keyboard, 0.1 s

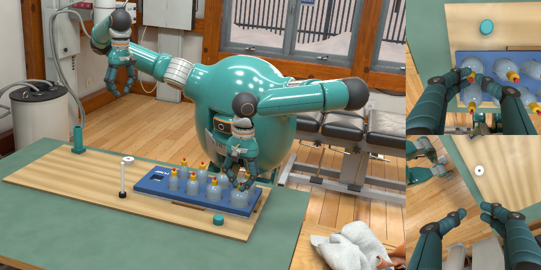R -253 447 1524, 0 100 0, -71 0 -70, 24, tips 0 -21 145, 12 20 147, -12 20 147. L 140 595 1165, 2 100 1, -92 2 39, 5, tips 0 10 144, 12 -11 146, -12 -12 146. Base. Camera 690, 2 36 93, 100 -6 0

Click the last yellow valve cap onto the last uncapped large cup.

R> z13 thumb 0 -2 0 index 0 2 0 middle 0 2 0 L> x5 thumb 0 8 4 index 0 -7 3 middle 0 -8 3
